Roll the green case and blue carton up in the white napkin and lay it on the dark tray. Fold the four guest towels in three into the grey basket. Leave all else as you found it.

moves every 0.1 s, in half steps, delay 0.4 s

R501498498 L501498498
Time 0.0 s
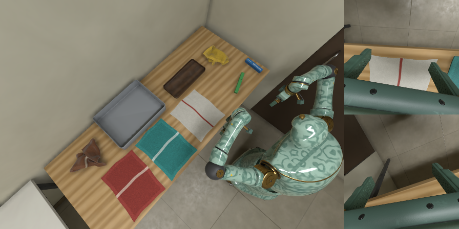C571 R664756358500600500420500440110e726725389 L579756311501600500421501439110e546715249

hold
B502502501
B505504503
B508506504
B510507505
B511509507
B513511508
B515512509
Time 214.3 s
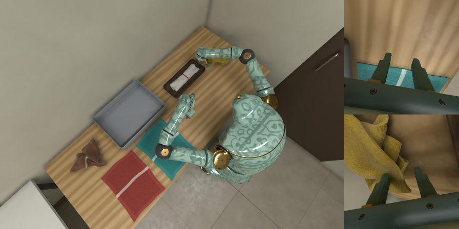C571 R560784470529578556422553466048e611724419 L513766336500600500573500432039e483727273

hold
hold
hold
R506484502500500506500
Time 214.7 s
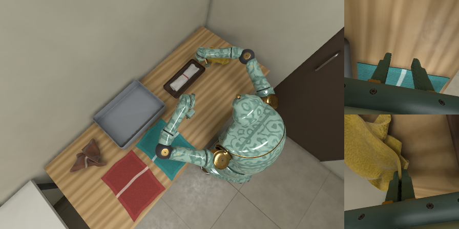C571 R559784470529578556422553466003e611724419 L513766336501600500573500432039e483727273

R511466504501502511500
R517448506501504515500
R522438505500506519500
R522434503501508521500
R521434499501510523500e554480507
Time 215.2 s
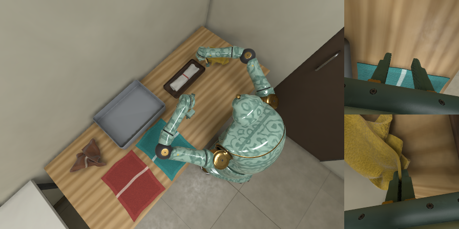C571 R560782471527578556421551466003e612724419 L513766336501600500573500432039e483727273

R520434496501510523500e551480504
R519434494501510523500
R516434490500512525500
R515436486499512527500
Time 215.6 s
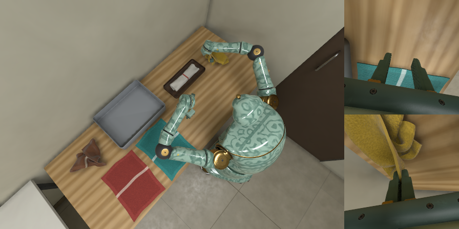C571 R564769472518581556413540471003e622717420 L513766336501600500573500432039e483727273

R516434484499512527500
R515432480501514530500
R515434473500516532500
R516434471500518534500
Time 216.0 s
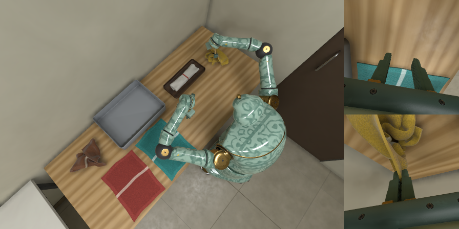C571 R568756470508583555405523478003e632713420 L513766336501600500573500432039e483726273

R518434470498518533500
R519434468498518533500e540502499
R517436468498518533500e534506500
R514438469496518532500e527510502
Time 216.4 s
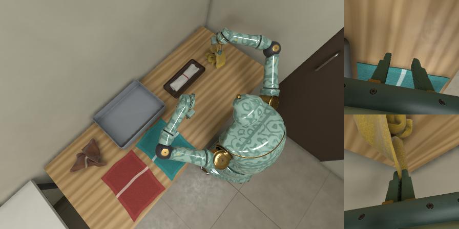C571 R571742465495583555401502488003e642709419 L513766336501600500573500432039e483726273

R512438468494518532500e521506501
R511440468492518531500e515502499
R509444467491518529500e506500500
R506446468489516526500e503498499
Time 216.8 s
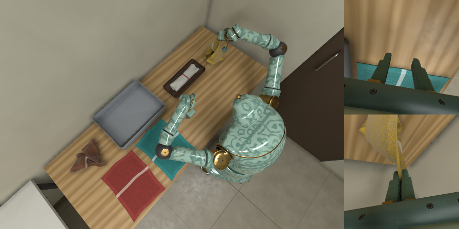C571 R574729459482581555402478501003e651709419 L513766336501600500573500432039e483727273

R500448466490516524500e497494497
R495450463491516522500e494486492
R489450456491516522500
R485450451489514522500
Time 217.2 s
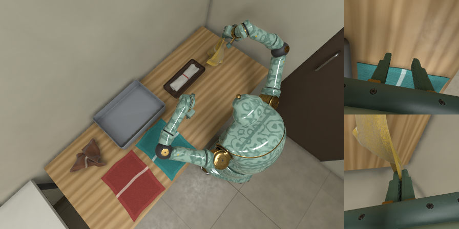C571 R577717452472580553410458515003e654710418 L513766336501600500573500432039e483726273

R480454447489514522500
R476454446489514522500
R473456443487514521500
R469456439487514519500
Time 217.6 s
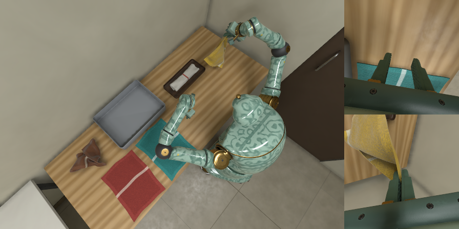C571 R575706444465579551421446528003e653707417 L513766336500600500573500432039e483727273

R466458438487514519500
R465462440488512517500
R470470450489510513500
R480478464492508510500
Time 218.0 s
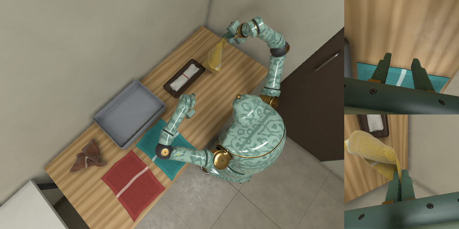C571 R570697432458577547433439541003e648702414 L513766336500600500573500432039e483727273

R489488482
R497496495
hold
hold
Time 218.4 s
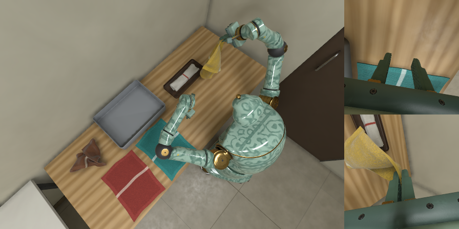C571 R563690421454577545443436551003e641696410 L513766336500600500573500432039e483727273

hold
hold
hold
B495498500
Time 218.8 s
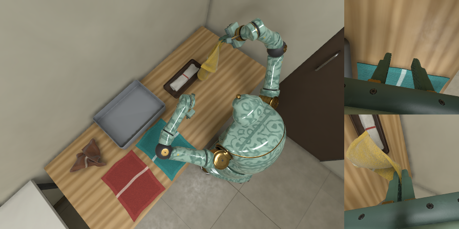C571 R562689420453576545445435552003e640696409 L513766336500600500573500432039e483727273

B484492500
B470485500
R510494495499500502500 B458478502
B454473505
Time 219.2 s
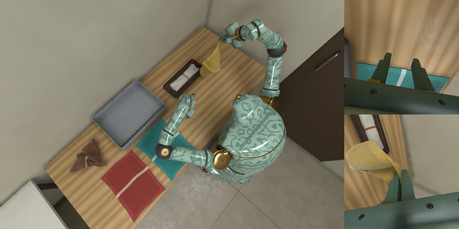C571 R562689420454576545444435552003e640696409 L513766336501600500573500432039e483727273

B456475503
B465482499
B478491499
hold
